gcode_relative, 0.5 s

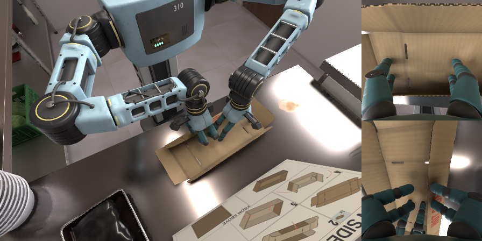R 409 -73 29, 21 0 -98, -98 1 -21, 26, tips 19 -20 109, 19 22 111, -19 24 112, -19 -20 110. L 430 47 13, 1 0 -100, 0 -100 0, 112, tips 18 66 131, 19 -66 131, -19 -66 131, -19 66 131. Base. Camera 634 -245 617, -46 21 -86, 52 85 -7

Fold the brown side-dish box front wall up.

T1 G91 G1 X-1.1 Y3.2 Z54.1 A11.8 B8.4 C2.4 S101.3
T1 M100 (thumb) 0.0 -31.8 22.2
T1 M100 (index) 0.0 41.6 22.5
T1 M100 (middle) 0.0 28.6 19.7
T1 M100 (ring) 0.0 -32.5 21.9
T2 G91 G1 X0.0 Y0.0 Z0.0 A0.0 B0.0 C0.0 S100.4
